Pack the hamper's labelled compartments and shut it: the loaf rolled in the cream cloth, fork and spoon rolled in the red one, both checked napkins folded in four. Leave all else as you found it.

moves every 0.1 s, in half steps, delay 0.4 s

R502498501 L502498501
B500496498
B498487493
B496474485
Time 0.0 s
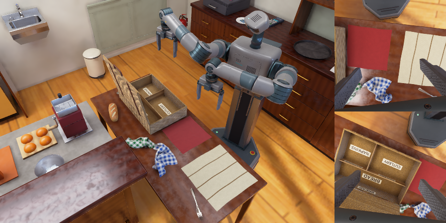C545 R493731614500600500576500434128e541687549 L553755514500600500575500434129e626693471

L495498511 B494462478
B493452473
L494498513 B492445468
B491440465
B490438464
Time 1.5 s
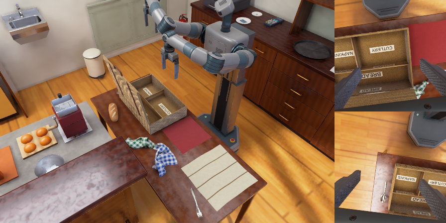C545 R463731703501600499557499418128e495687626 L497755591501600499557499418129e559693529

hold
hold
hold
hold
hold
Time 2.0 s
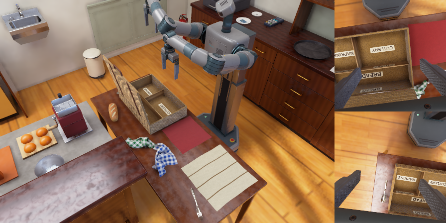C545 R464730701500600500557500418128e494687628 L498755590500600500557500418129e557693530

R487502494499492504500
R467510492498484506500
R443518487496474509500
R426524480495468511500
R415526475494462515500
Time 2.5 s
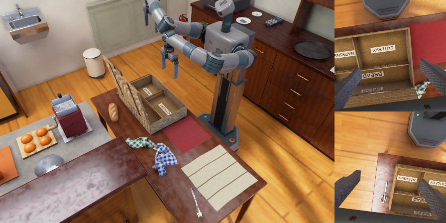C545 R464730702500600500557500418128e494687628 L497755591500600500557500418129e557693531

R413526471494460515500e489508505
R412524469495460518500
R413524467493460517500
R413526464493460517500
R412526461493460517500
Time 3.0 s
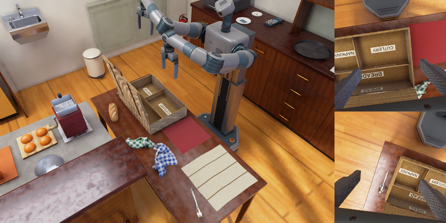C545 R449735699493600496573502432128e492689629 L497755591500600500557500418129e557693531

R412526459495460518500
R414524455495460518500
R415524454493460517500
R416524452493460517500
R419524449493460517500
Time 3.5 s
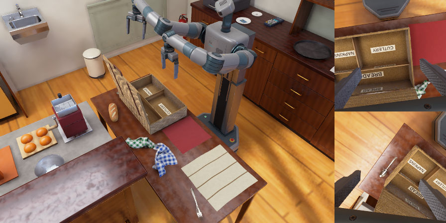C545 R430741691485598488589509456128e489691631 L497755591500600500557500418129e557693531

R419524444493460517500
R419524442493460517500e478514518
R420524440493460517500
R419522437495460518500
R419522437495460518500
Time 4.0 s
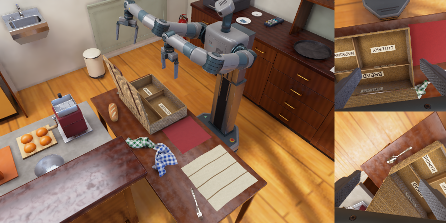C545 R412747681479595478597518484128e484694634 L497755591500600500557500418129e557693531

R419522434493460517500
R419524434493462517500
R420524433493462517500
R418524432493460517500
R419522427493460517500
